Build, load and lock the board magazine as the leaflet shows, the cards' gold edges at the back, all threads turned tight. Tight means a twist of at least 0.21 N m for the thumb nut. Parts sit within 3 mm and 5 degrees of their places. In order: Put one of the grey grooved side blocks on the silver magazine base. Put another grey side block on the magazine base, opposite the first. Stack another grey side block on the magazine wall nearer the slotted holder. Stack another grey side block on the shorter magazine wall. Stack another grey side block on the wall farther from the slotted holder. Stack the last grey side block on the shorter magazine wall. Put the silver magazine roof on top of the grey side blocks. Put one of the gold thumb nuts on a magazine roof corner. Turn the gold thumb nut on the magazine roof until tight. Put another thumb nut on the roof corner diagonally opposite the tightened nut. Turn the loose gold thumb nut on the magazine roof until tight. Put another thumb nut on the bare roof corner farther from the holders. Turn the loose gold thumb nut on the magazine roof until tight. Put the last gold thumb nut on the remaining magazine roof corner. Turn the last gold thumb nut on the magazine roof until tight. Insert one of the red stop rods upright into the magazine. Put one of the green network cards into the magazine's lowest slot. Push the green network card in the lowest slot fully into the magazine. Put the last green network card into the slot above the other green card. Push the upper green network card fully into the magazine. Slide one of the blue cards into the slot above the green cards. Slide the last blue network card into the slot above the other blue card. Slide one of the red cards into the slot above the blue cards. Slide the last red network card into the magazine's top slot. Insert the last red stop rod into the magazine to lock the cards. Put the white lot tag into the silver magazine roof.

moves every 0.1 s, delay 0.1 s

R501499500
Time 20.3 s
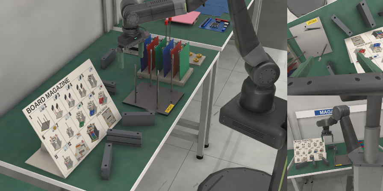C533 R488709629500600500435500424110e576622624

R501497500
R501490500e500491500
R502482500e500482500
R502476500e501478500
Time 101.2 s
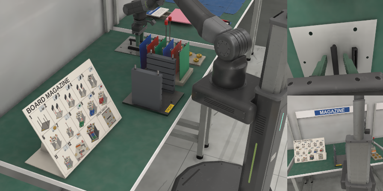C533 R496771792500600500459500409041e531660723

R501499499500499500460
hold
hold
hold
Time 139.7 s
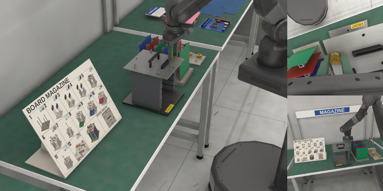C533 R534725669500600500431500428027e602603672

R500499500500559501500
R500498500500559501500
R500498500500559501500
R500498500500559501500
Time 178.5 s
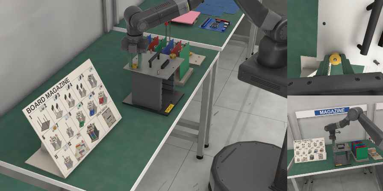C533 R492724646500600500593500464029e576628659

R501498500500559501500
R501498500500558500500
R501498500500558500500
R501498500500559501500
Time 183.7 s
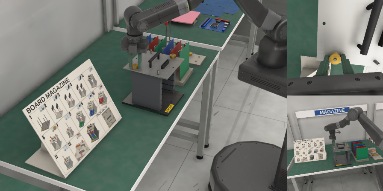C533 R492724646500600500593500464029e576628659

R501499500500558501500
R501498500500559501500
R501498500500559500500
R501498500500559500500
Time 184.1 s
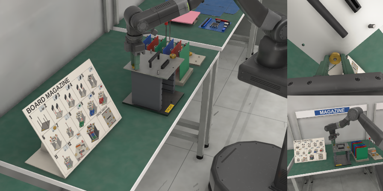C533 R492724646500600500530500405029e576628659

R501498500500559501500
R501498500500559501500
R501498500500559500500
R501498500499559500500
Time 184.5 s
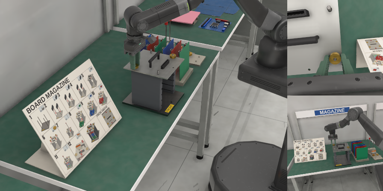C533 R492724646500600500444500417029e576628659

R501498500500559501500
R501498500500559501500
R501498500500558501500
R501498500499558501500
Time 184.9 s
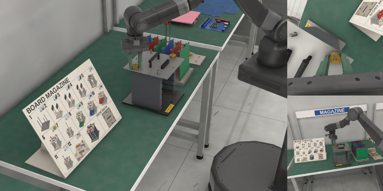C533 R492724646500600500400500493029e576629659

R501498500499559501500
R501498500500555500500
R501498500500534500500
R501498500500512501500
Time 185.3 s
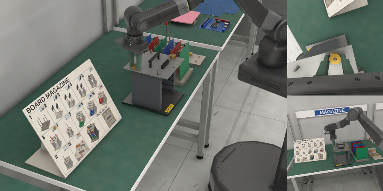C533 R492724646500600500426500568029e576628659

hold
hold
R501498500500500500510
R501498500500500500508
hold
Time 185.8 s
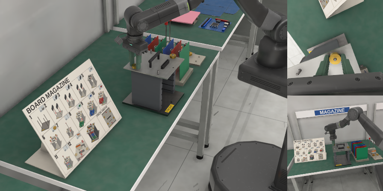C533 R492724646500600500430500571029e576628659

hold
R502499500500496500500
R501499500500478500500
R501499500500459500500
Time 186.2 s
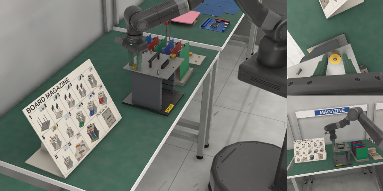C533 R492724646500600500428500569037e576628659

R502500501500450500500
R502500501500449500500
R501499500500449500500
R501499500500449500500
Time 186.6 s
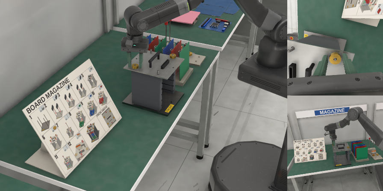C533 R492724646500600500400500507037e576628659

R501499500500449500500
R501499500500449500500
R502499500500449500500
R502499500500448500500
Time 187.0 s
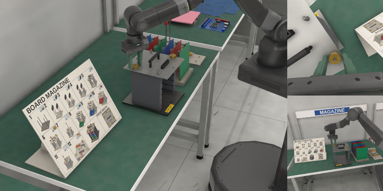C533 R492724646500600500424500435037e576629659

R501499501500448500500
R501499501500453500486
R501499500500471500500
hold
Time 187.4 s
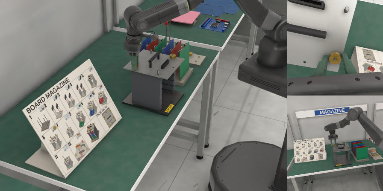C533 R492724646500600500491500400037e576628659

hold
hold
hold
R502499500500504501493
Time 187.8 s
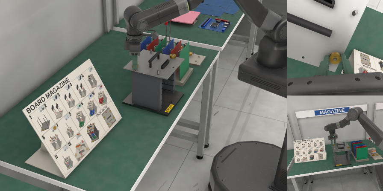C533 R492724646500600500499500400029e576629659

R502499500500524501504
R502499500500546500500
R502499500499556500500
R502499500499558500500
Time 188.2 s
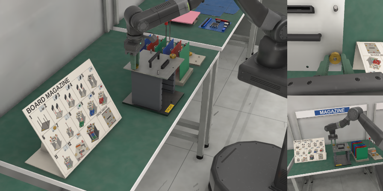C533 R492724646500600500454500411029e576628659

R501499500499558500500
R501499500500558500500
R501499500500558500500
R501499500500558500500
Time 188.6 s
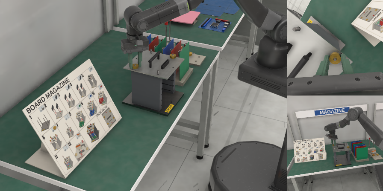C533 R492724646500600500402500479028e576628659

R501499500500558500505
R501499500500555501500
R501499500500535501500
hold
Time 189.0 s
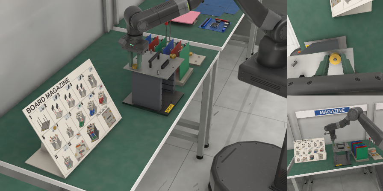C533 R492724645500600500417500556030e576628659

R502499501500502500500
hold
hold
hold
R502499501500510500500
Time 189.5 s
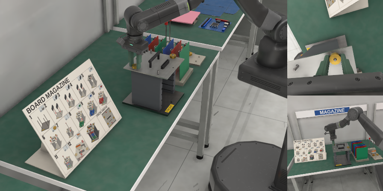C533 R492724645500600500420500560029e576628659

R502499501500519500500
R501499500500514500500
hold
hold
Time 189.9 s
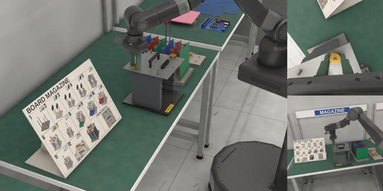C533 R492724646500600500432500574027e576628659

R501499500500500500510
hold
hold
hold
R501499500500497500500
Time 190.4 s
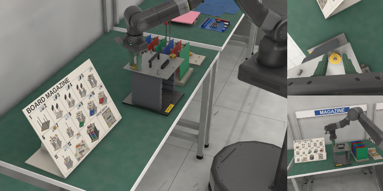C533 R492724646500600500433500574037e576628659

R501499500500479500500
R501499500500459500500
R501499500500450500500
R501499500500449500500
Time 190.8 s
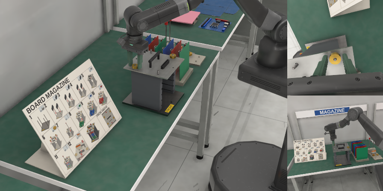C533 R492724646500600500413500549037e576629659

R502499500500449500500
R502499501500449500500
R501499501500449500500
R501499500500452500500
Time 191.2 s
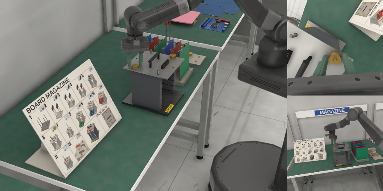C533 R492724646500600500404500473037e576628659

R501499500500470500500
hold
hold
R502499500499500500486
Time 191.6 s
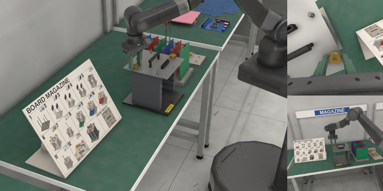C533 R492724646500600500426500433037e576628659

hold
hold
hold
hold
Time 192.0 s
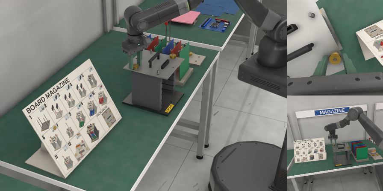C533 R492724646500600500426500433037e576628659

hold
R501499500500503500500
R501499500500519500495
R501499500500537500500
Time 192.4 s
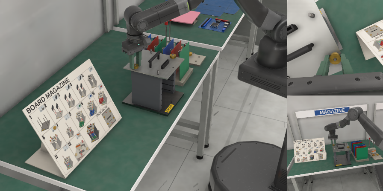C533 R492724646500600500425500434027e576628659

R501499500500545500500
R501499500500546501500
R501499501500546501500
R501499500500546500500
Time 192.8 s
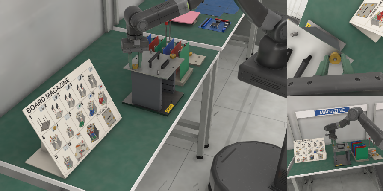C533 R492724646500600500401500489029e576628659

R501499500500545500500
R501499500500542500500
R501499501500527500500
R502499501500510500492
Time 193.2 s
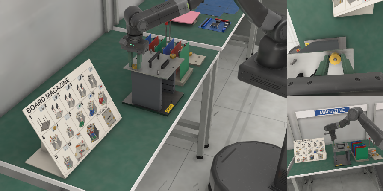C533 R492724645500600500415500552030e576628659

R502499500500502501504
hold
R501499500500500500500
hold
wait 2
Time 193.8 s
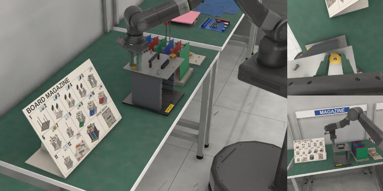C533 R492724646500600500420500560029e576628659

hold
R501499500500510500500
R501499500500519500500
R502499501500514500500
R502499501500505500504
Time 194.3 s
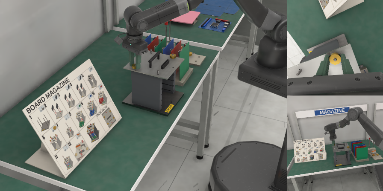C533 R491724645500600500431500573028e576629659

hold
hold
hold
hold
hold
R502499500500500500515
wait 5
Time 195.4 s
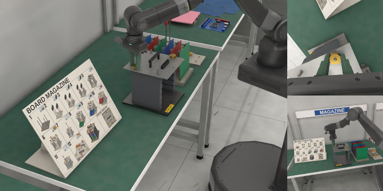C533 R492724646500600500433500574027e576628659

hold
hold
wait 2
R501489501
R502478502500499500500
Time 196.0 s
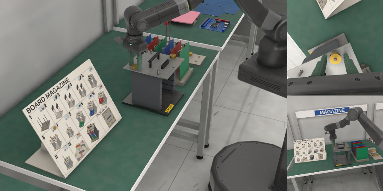C533 R492724645500600500433500574042e576628659

R505469506500497501500
R510466513500495500500
R517471526500490500500
R524479538500484500500
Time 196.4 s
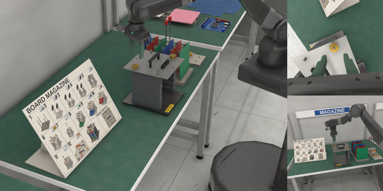C533 R494711650500600500428500570042e580622662

R530489547500481500500
R533497552500479500500
R533503553500478500500
R534506553501478500500
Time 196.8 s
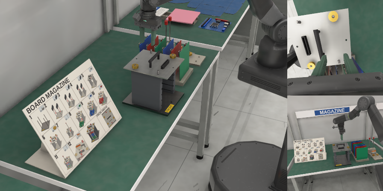C533 R507707671499600499411500545042e591611672

R534508553501478499500
R535508553500477499500
R535509553500477500500
R535509552501477500500
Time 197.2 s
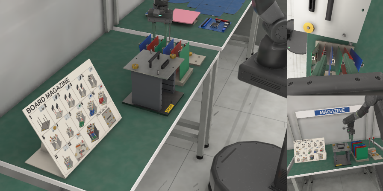C533 R522711695500600499401500512042e599604683

R535510552501477500500
R535511552500477500500
R535511551500476500500
R535513550501476500500
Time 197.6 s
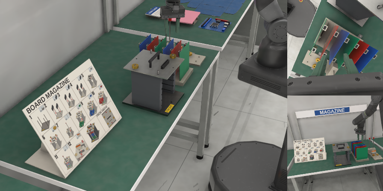C533 R537716718499600499403499477042e605600693

R534518548501477500500
R532524545501479499500
R528534540501481499500
R523543533501484500500
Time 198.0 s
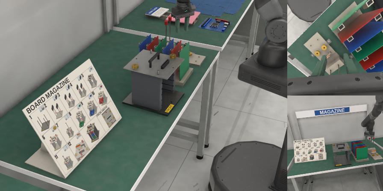C533 R551726738500600500416500446042e607600703

R518550526500488500500
R514554519500491500500
R509553511501494500500
R505547506501497500500
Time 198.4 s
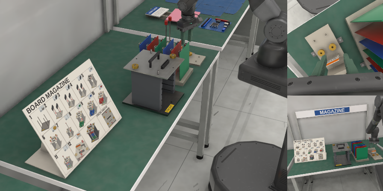C533 R558749749500600499426500432042e595610715

R503535503
R502523501
R501511499
hold
